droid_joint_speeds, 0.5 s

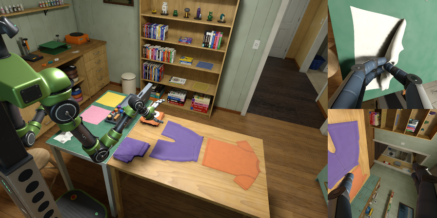R joints 18 12 123 -13 -100 -20, 624 -416 1120, 91 -27 -31, 38 25 89, 126, tips 0 -75 146, 12 74 147, -12 74 147. L joints 34 -16 113 58 -113 79, 348 247 845, 12 -28 -95, 12 -95 30, 0, tips 0 11 144, 12 0 145, -12 -1 146. Torso joints 658. Base. Camera -300 -907 1895, 72 37 -58, 50 -87 6

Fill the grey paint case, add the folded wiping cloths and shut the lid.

[0.00, 0.00, 0.00, 0.00, 0.00, 0.00, 0.00, 0.000, 0.000, 0.000, 0.000, 0.000, 0.000, 0.000, 0.000, 0.000, 0.01, 0.00, -0.01, 0.00, 0.00, -0.03, 1.00, 0.000, 0.000, 0.000, 0.000, 0.000, 0.000, 0.000, 0.000, 0.000, 0.000, 0.000, 0.000, 0.000]
